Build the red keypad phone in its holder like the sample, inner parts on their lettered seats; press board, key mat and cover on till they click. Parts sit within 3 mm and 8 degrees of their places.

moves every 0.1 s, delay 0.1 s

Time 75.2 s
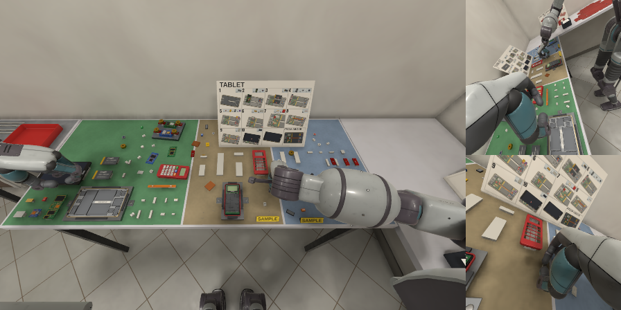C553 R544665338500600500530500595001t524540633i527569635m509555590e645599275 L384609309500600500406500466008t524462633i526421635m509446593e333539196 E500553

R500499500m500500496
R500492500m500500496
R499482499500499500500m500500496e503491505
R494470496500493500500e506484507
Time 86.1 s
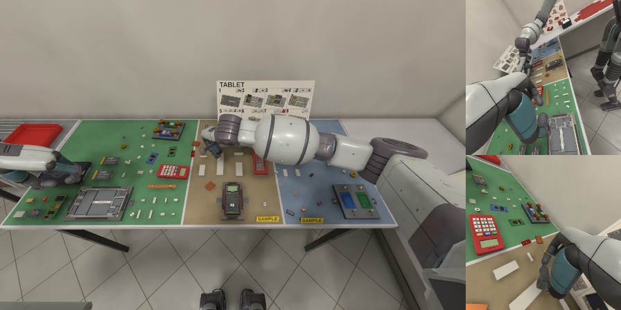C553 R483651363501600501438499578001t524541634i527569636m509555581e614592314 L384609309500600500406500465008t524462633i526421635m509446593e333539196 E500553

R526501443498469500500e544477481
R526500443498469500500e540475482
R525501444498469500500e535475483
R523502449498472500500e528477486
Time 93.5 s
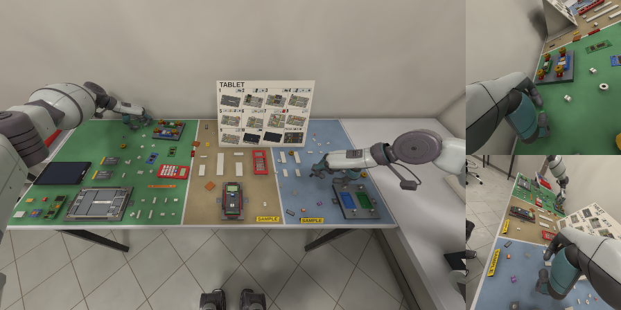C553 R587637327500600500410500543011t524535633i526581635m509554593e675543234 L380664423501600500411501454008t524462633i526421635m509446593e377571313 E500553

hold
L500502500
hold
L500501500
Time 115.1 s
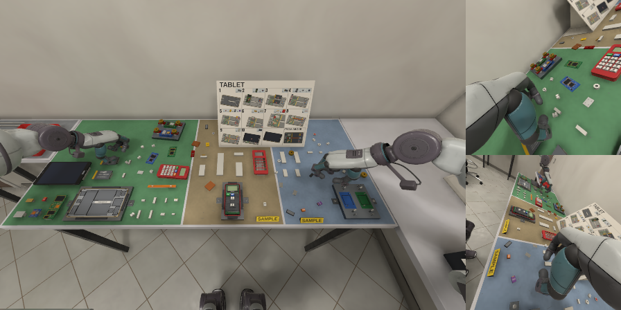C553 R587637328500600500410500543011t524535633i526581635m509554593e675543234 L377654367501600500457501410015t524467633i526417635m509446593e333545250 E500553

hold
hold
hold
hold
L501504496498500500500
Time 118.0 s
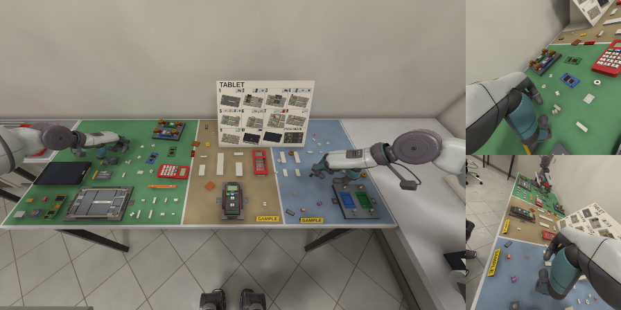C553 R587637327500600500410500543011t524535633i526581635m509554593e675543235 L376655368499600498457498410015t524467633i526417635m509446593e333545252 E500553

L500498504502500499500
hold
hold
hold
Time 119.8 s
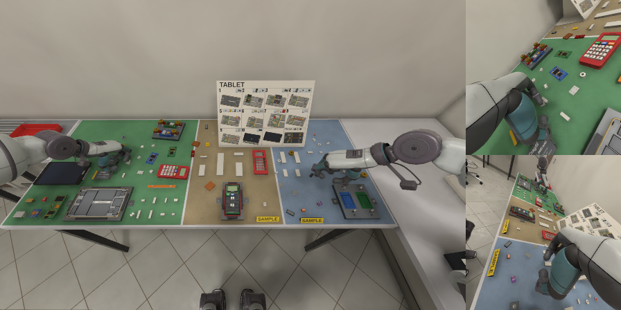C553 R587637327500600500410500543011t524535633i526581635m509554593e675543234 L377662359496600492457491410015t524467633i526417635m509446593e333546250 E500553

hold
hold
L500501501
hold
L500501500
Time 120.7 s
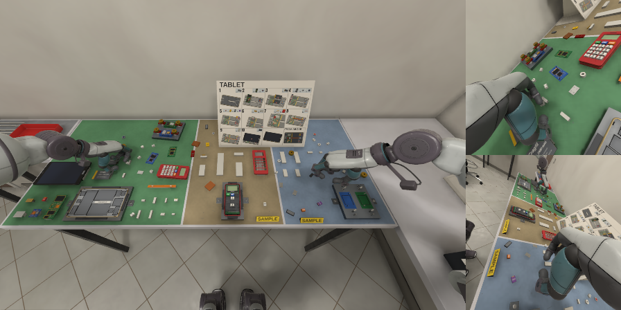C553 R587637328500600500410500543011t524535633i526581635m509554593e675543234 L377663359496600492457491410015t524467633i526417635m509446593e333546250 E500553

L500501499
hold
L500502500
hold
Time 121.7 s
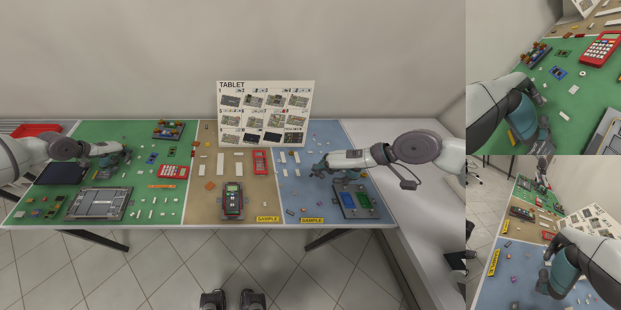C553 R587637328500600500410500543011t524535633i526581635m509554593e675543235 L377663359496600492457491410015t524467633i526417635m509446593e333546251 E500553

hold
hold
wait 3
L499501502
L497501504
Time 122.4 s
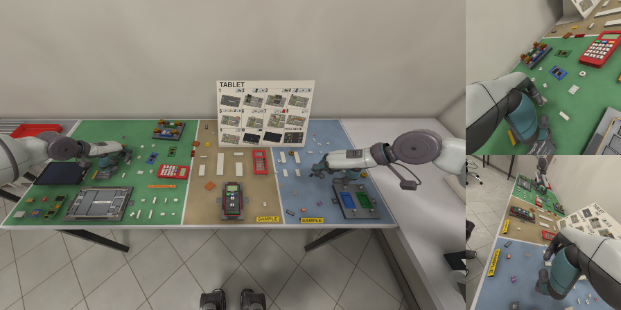C553 R587637328500600500410500543011t524535633i526581635m509554593e675543235 L377663359496600492457491410015t524467633i526417635m509446593e333546251 E500553

L497501506i499499500
L496501506
L497501505i499498500
L498501504
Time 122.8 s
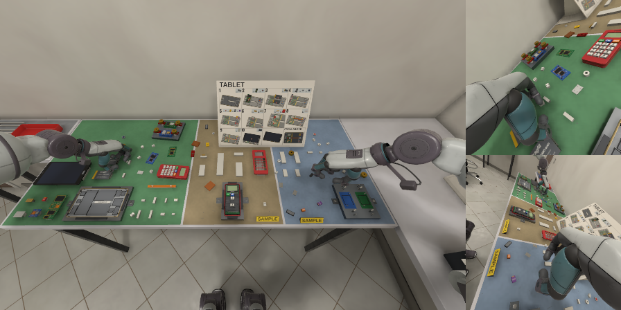C553 R587637327500600500410500543011t524535633i526581635m509554593e675543234 L376663361496600492457491410015t524467633i526417635m509446593e333547252 E500553

hold
L499499501
L499492502
L500484505501500499500
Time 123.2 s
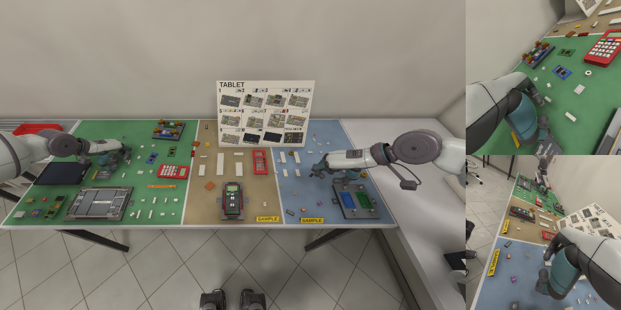C553 R587637327500600500410500543011t524535633i526581635m509554593e675543234 L375662362496600492457491410016t524467633i525415635m509446593e333546252 E500553

L500481511504500498500i500501500
L500485514505500498500
L500490514504500498500
L500494510503500498500
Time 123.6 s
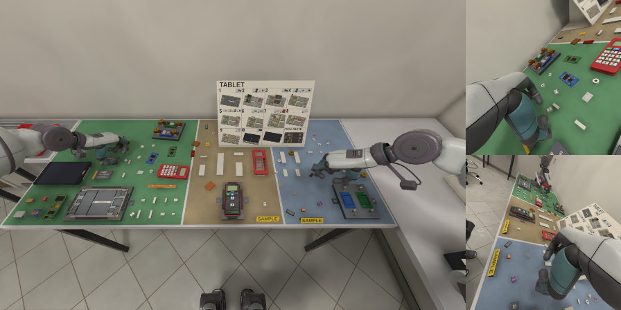C553 R587637328500600500410500543011t524535633i526581635m509554593e675543235 L376656368499600498457497410015t524467633i525416635m509446593e333546252 E500553

L499497506502500499500
L499498504
L500499502501500500500
hold
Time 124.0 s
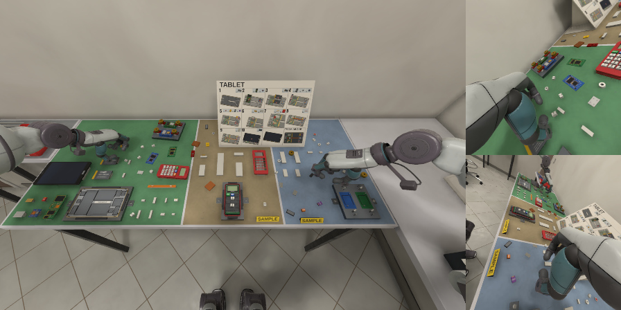C553 R587637328500600500410500543011t524535633i526581635m509554593e675543234 L376655370500600500457500410015t524467633i525416635m509446593e333546252 E500553

hold
hold
hold
L504506498500495500500t500497500i500503500
L507511496500490500500t500495500i500505500
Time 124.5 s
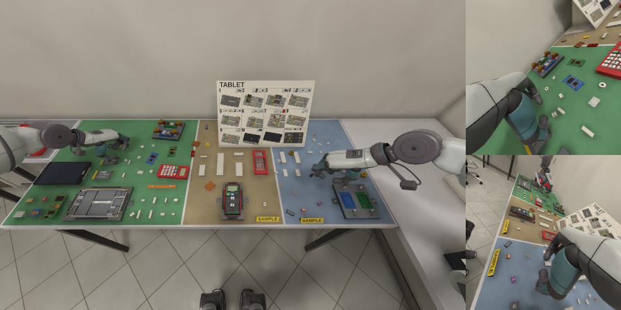C553 R587637328500600500410500543011t524535633i526581635m509554593e675543234 L376655369500600500459500409014t524466633i526417635m509446593e333546252 E500553

L509516495500489500500
L508517496501491500500i500505500
L505516498501494500500i500505500
L503513498t500499500i501505500
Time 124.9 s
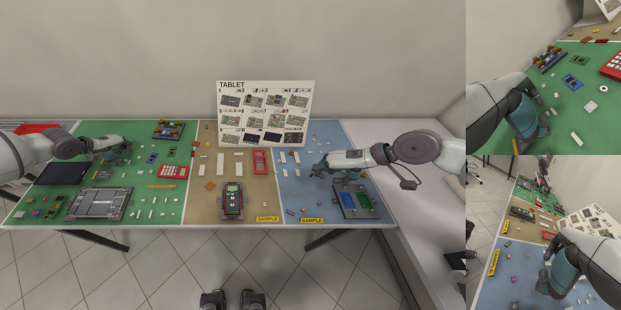C553 R587637327500600500410500543011t524535633i526581635m509554593e675543234 L379662368500600500472500404007t524462634i526423635m509446593e334548253 E500553

L501508499t500498500i501505500
L500505500t500497500i501505500
L499502500t500496500i500505500
Lt500496500i500505500
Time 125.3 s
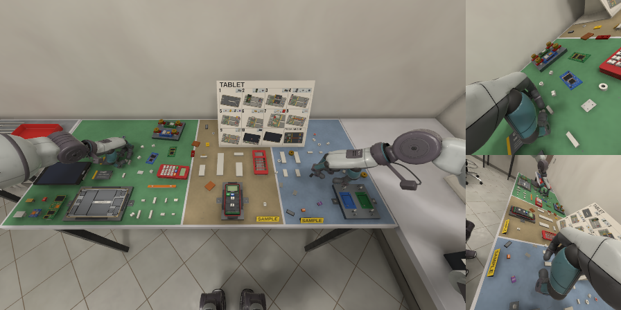C553 R587637328500600500410500543011t524535633i526581635m509554593e675543234 L379665368500600500472500404001t524459634i527430635m509446593e334549254 E500553

Lt500496500i500505500
L500500500t500495500
Lt500499499i500501499
Lt501497497i501503497m500500497
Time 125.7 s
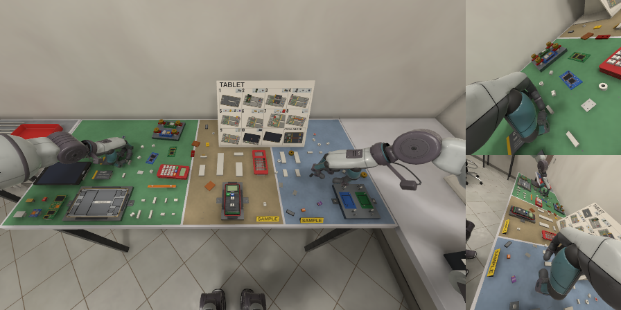C553 R587637328500600500410500543011t524535633i526581635m509554593e675543235 L379664368500600500472500404000t524457634i527432637m509446593e334549254 E500553

Lm500501496
Lt501495498i501505498
L500498500m500500496
L500491500m500500496
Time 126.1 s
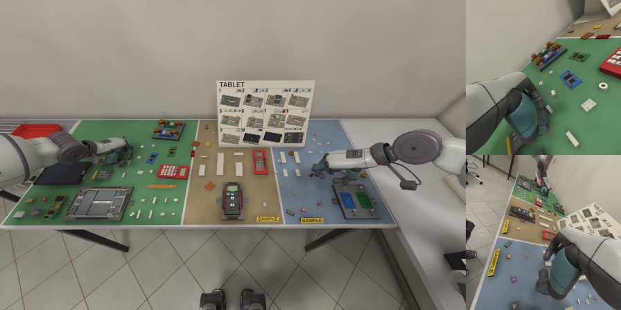C553 R587637327500600500410500543011t524535633i526581635m509554593e675543234 L379664367500600500472500404000t524457634i528432636m509447588e334549254 E500553

L502481500m500500496
L511470497500499500500m500500496
L523466492499497500500e497490490
L540475486499496500500
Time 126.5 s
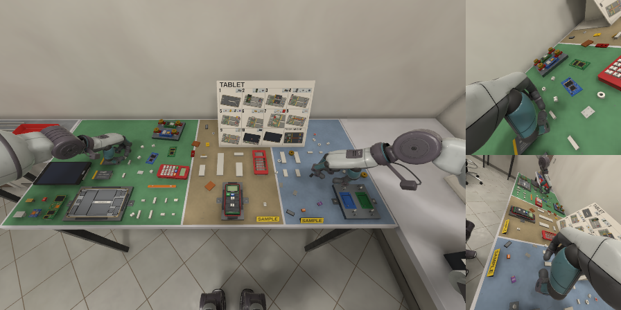C553 R587637327500600500410500543011t524535633i526581635m509554593e675543234 L382655367500600501473501404000t524457634i528432636m509446584e333547250 E500553

L554488482500495500500m500499498
L562498480500495500500
L563500481500495500500
L563501480500494500500
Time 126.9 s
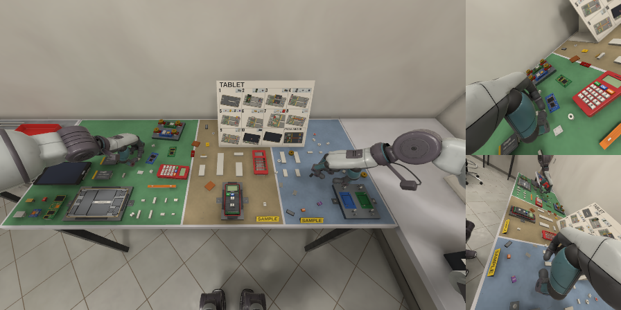C553 R587637327500600500410500543011t524535633i526581635m509554593e675543234 L408650358500600500481500402000t524457634i528432636m509445581e334548253 E500553

L563500479500494500500e510510530
L563500478500494499500e512511534
L562500477499495500500e515514537
L561502474499495500500e518519539
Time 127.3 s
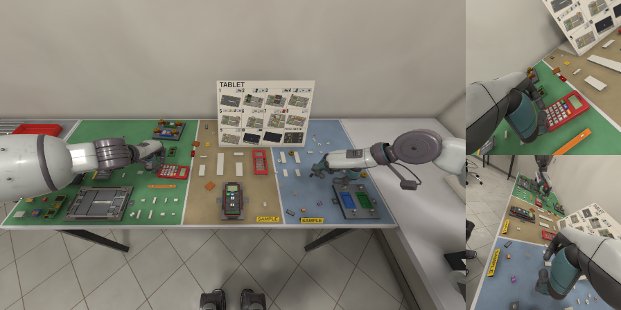C553 R587637327500600500410500543011t524535633i526581635m509554593e675543235 L434651349500600500490500401000t524457634i528432636m509445581e338553266 E500553

L560499473500494500500e522520542
L558502469500494500500e526524544
L557500468500494500500e531527545
L557501467499495500500e537530547
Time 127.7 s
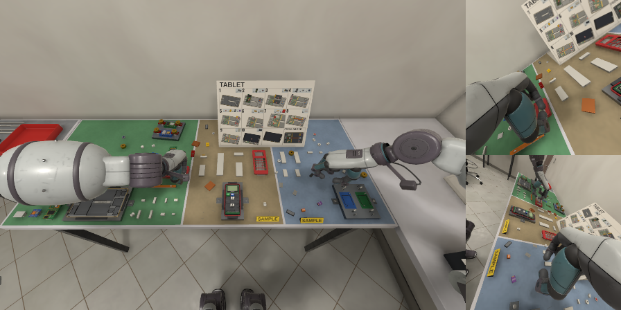C553 R587637327500600500410500543011t524535633i526581635m509554593e675543234 L458651336500600500498500400000t524457634i528432636m509445581e349563284 E500553

L557500466499495500500e543533548
L556500466500494500500e551537547
L556501466500494501500e557540545
L552501468500495501500e560539539
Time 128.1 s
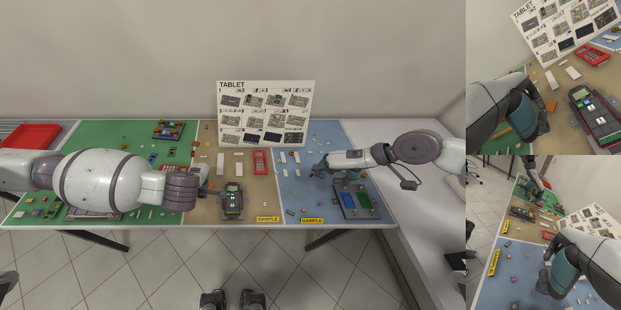C553 R587637328500600500410500543011t524535633i526581635m509554593e675543234 L482650322501600500507500400000t524457634i528432636m509445581e369578303 E500553

L547502471499496500500e558536531
L534506478499497500500e545529520
L522509487500498501500e531521511
L510510494e516512503
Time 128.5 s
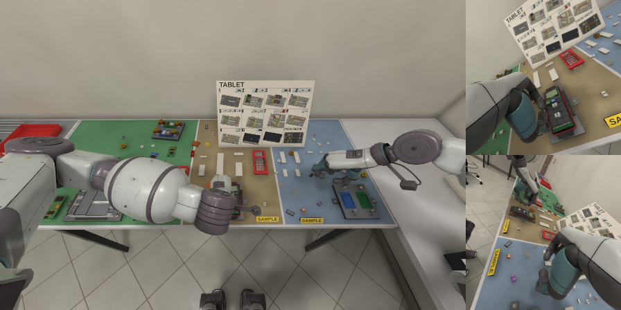C553 R587637327500600500410500543011t524535633i526581635m509554593e675543234 L496652313500600500512500401000t524457634i528432636m509445581e388590313 E500553

L504509497e506506500
L500507499
L500504500
L500502500
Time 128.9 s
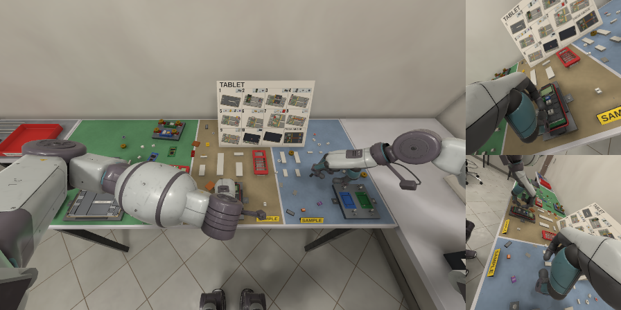C553 R587637328500600500410500543011t524535633i526581635m509554593e675543235 L498655312500600500512500401000t524457634i528432636m509445581e390592313 E500553

hold
hold
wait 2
L500504500500499500500
L500508500500498500500
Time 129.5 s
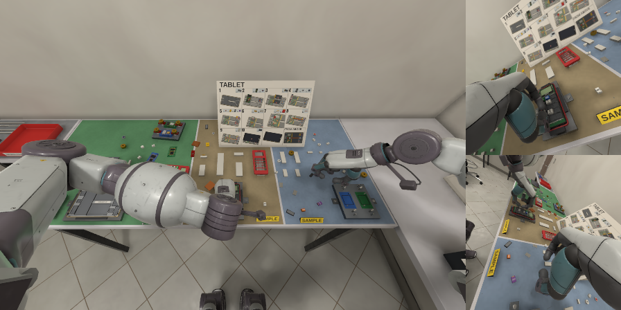C553 R587637328500600500410500543011t524535633i526581635m509554593e675543235 L498656312500600500512500401000t524457634i528432636m509445581e390592312 E500553

L500508500
L500505500
hold
hold
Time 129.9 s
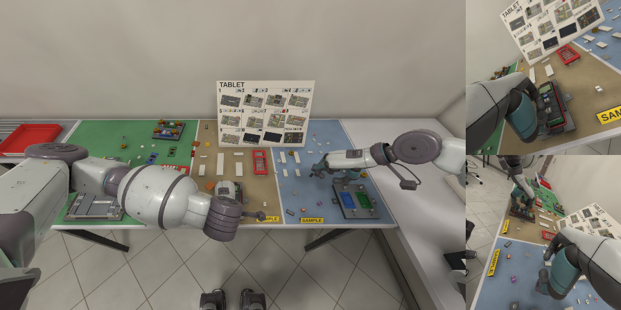C553 R587637328500600500410500543011t524535633i526581635m509554593e675543235 L498659312500600500514500401000t524457634i528432636m509445581e390594312 E500553

hold
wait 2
R505502504500494500500t500496500i499504500 Lt500498499i500502499
R512505509500487500500 L500501500t500499500i500501500
R521510517500478500500 L500501501t500501500i500499500
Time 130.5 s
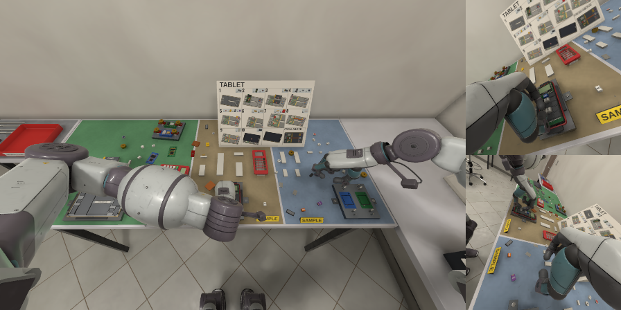C553 R589638329500600501406500535016t524533633i525584635m509554593e675544237 L498659312500600500514500401000t524457634i527432636m509445581e390594312 E500553

R528513523500470500500 L500499501
R533515528499463500500 L499492502t500502500i500498500
R536516531499459499500 L498485505500501500500t500503500i499494500m500500504e495488504
R538517532500457499500 L490481517500507500500t500506499i499491499m500500507e478471502
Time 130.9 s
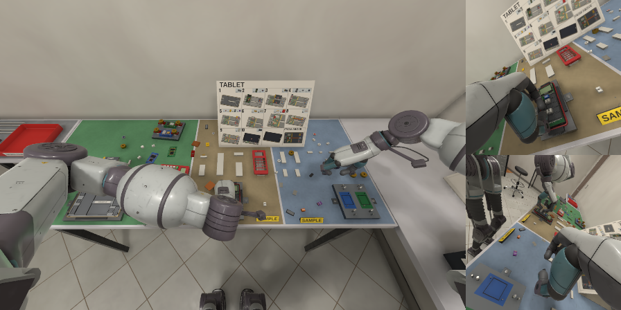C553 R602644340499600501401499486017t524532633i525585635m509554593e671551253 L497656313500600500513500401001t524459634i527429636m509446582e389592312 E500553

R538517532500457499500 L480479530500514499500t500508499i498490499m500500508e459455494
R534516528499461498500 L467482537499520499500t500505500m500500507e440445479
R529513524499466497500 L458486538499524500500t500502500e432444465
R521510518500475497500 L450488528500525499500t500499500i500499500e430446450
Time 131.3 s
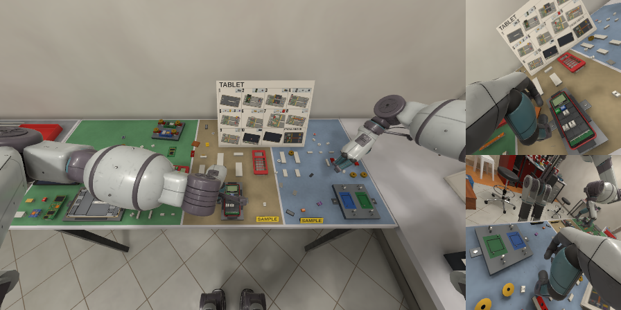C553 R615650350498600500420498440017t524532633i525585635m509554593e665556268 L488649324499600500492500400012t524466633i526420635m509446591e375578309 E500553

R515510512500483498500 L446489515500525499500m500500501e434451438
R510508506500490498500 L443489504500524499500e440456430
R506506503500494498500 L442489499500523499500e447460425
R503507501 L443492495499522499500e458466427
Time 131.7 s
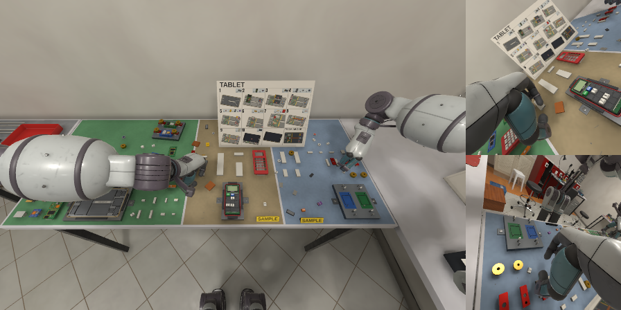C553 R621654355499600500437499423017t524532633i525585635m509554593e660560280 L463644330499600500454500411012t524465633i526419635m509446592e344553279 E500553

R500504502 L447491495499521499500e468471433
R500502501 L450492496499519499500e476476440
L455494496499517499500
L459493497500516500500
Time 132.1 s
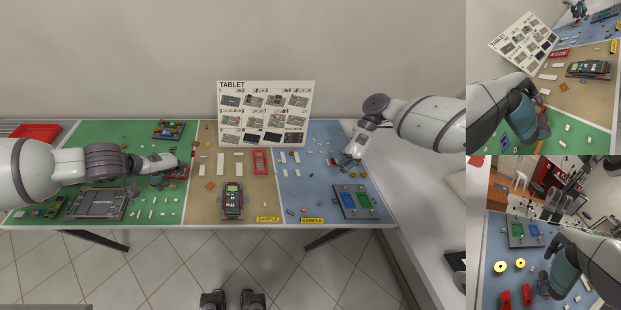C553 R621655355500600500437500422017t524532633i525585635m509554593e659560280 L443641328500600500431500427012t524465633i526419635m509446592e334544254 E500553

L460494497500516500500
L459494497499515500500
L460494497499515500500
L467494497499513500500
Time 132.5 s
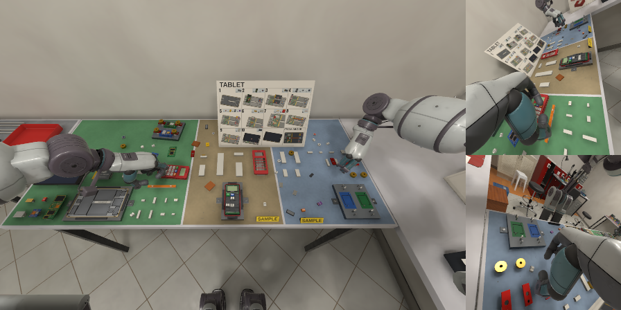C553 R621655355500600500437500422017t524532633i525585635m509554593e659560280 L426638327500600501417500444012t524465633i526419635m509446592e331542238 E500553

L475496498499510500500
L483498499499507500500
L489499499499504500500
L493500499499502500500
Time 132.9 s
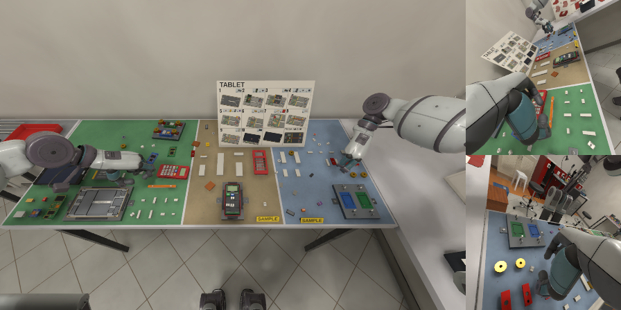C553 R621655355500600500437500422017t524532633i525585635m509554593e659560280 L418637326500600500411500454012t524465633i526419635m509446592e330542233 E500553

L496500499500502500500
L498500500
hold
hold
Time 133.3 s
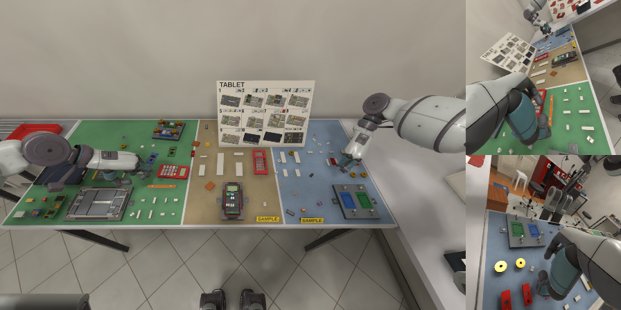C553 R621655355500600500437500422017t524532633i525585635m509554593e659560280 L417637326501600500410501456012t524465633i526419635m509446592e330542232 E500553

R504504502502500499500
R509508504503500498500
R514512506504500497500e500499500
R516514507504500496500e499499502
R513514506504500497500
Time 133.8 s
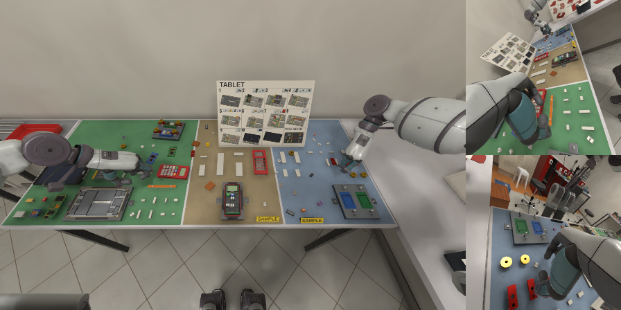C553 R626658357503600504437505422017t524532633i525585635m509554593e659560280 L417637326500600500410500456012t524465633i526419635m509446592e330542232 E500553

R507514502502500498500
R503509501
R501505500
hold
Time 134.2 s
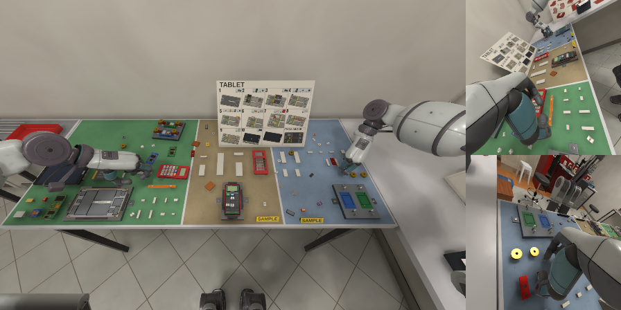C553 R629663358505600507437509423017t524532633i525585635m509554593e659562281 L417637326500600500410500456012t524465633i526419635m509446592e330542232 E500553

R499501499
R498501499
R496500498
R495500497
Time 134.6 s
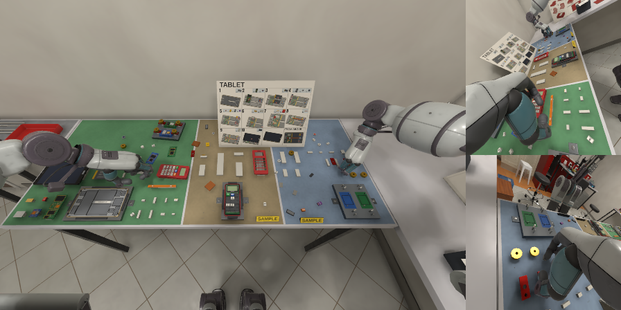C553 R628664358506600507437509423017t524532633i525584635m509554593e659562281 L417637326500600500410501456012t524465633i526419635m509446592e330542232 E500553

R494501497
R494500497
R494500497
R495500497
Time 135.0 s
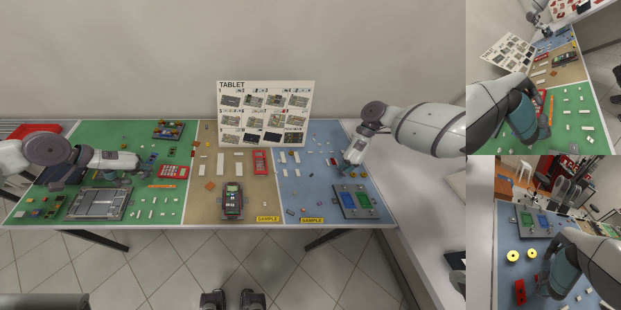C553 R626663357506600507437509423017t524532633i525584635m509554593e659562280 L417637326500600500410500456012t524465633i526419635m509446592e330542232 E500553

R495501497
R495501497
R495500497
hold
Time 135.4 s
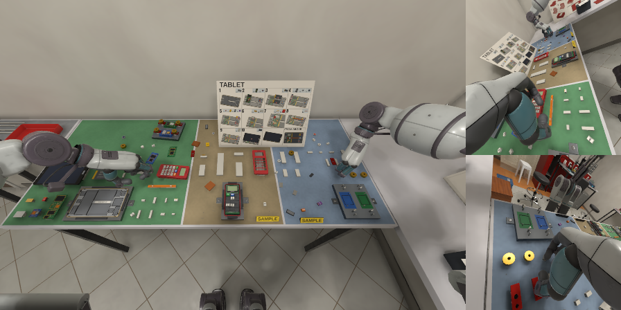C553 R623664356506600507437509423017t524532633i525584635m509554593e660562279 L417637326500600500410501456012t524465633i526419635m509446592e330542232 E500553

R499499500
R499492499
R496484498499500501500
R491481496497500503500
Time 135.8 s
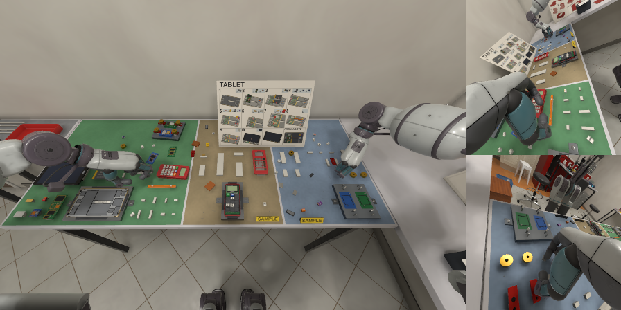C553 R623661355505600507437509423017t524532633i525584635m509554593e660561278 L417637326500600500410500456012t524465633i526419635m509446592e330542232 E500553

R486485493496500504500
R487491494496500503500
R491495496497500502500
R495497498
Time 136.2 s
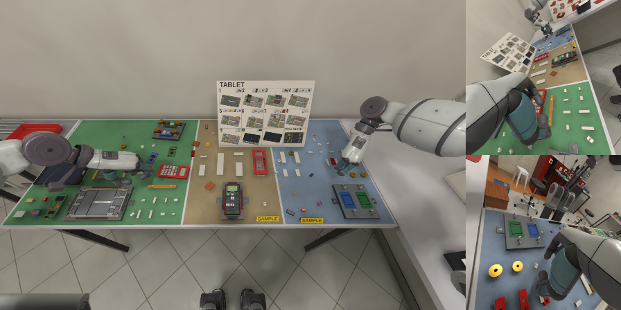C553 R618656353501600502437502422017t524532633i525584635m509554593e660560278 L417637326500600500410501456012t524465633i526419635m509446592e330542232 E500553

R497498498499500501500
R498499499499500501500
hold
hold
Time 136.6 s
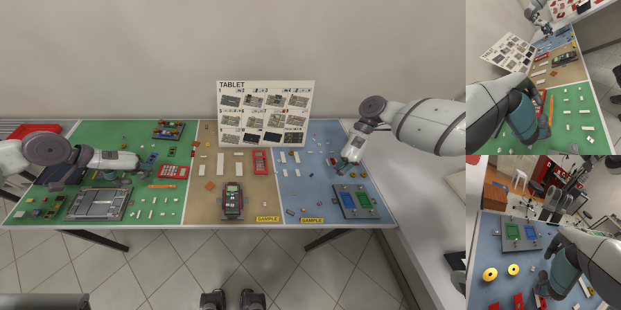C553 R616655352500600500437500422017t524532633i525584635m509554593e660560278 L417637326500600500410500456012t524465633i526419635m509446592e330542232 E500553

hold
hold
R503505498500501500500t500504500i500496500e501497499
R506511495500503500500t500505500i501495500
R507516495500503500500i501495500
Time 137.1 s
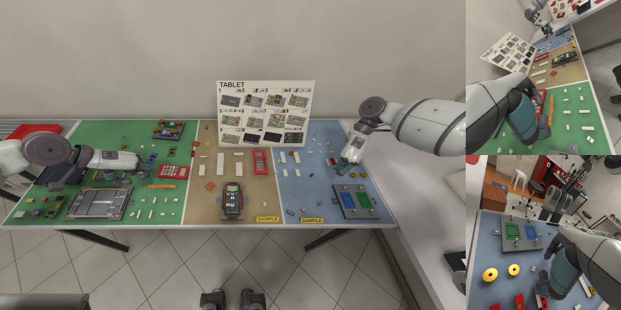C553 R617657351500600500436500423013t524534633i526581635m509554593e661560278 L417637326500600500410501456012t524465633i526419635m509446592e330542232 E500553

R506518495500503500500i501495500
R504516497t500502500i500495500
R502513499i500495500
R500508500t500502500i501495500
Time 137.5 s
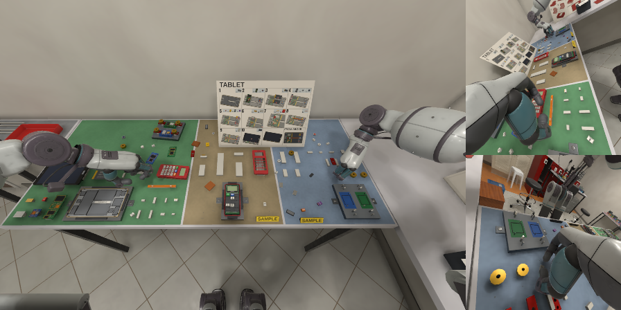C553 R619664349500600500434500425007t524538633i526575636m509554593e660562277 L417637326500600500410500456012t524465633i526419635m509446592e330542232 E500553

R499505500t500503500i501495500
Rt500504500i501495500
Rt500504500i500495500
Rt500504500i500495500
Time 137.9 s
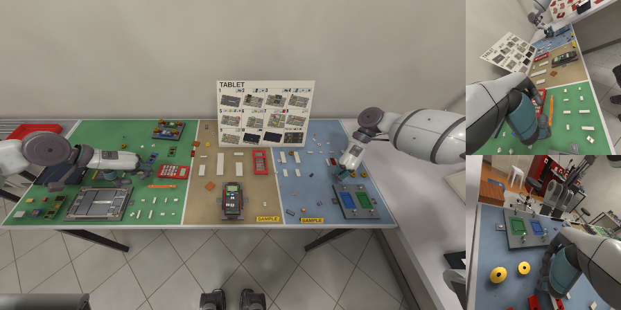C553 R619665350500600500434500425001t524541634i527570636m509554593e660563278 L417637326500600500410500456012t524465633i526419635m509446592e330542232 E500553

Rt500501499i500499499
Rt501503498i501497498m500500498
Ri501497497m500499496
Rt501505498i501495498
